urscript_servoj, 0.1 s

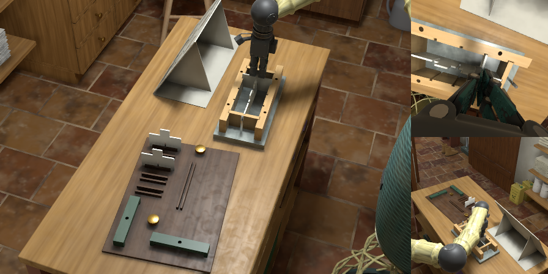R joints 138 62 40 116 106 76 42, 639 -373 120, 1 0 -100, 2 -100 0, 3. Torso joints 526. Camera 345 1178 1415, 20 -67 -72, -95 -31 2
servoj([2.4118, 1.0735, 0.6978, 2.0274, 1.8579, 1.3201, 0.7351])
rq_move(248)
set_torso([0.526])

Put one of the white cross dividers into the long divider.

servoj([2.4059, 1.0751, 0.6937, 2.0295, 1.8508, 1.3119, 0.7367])
rq_move(255)
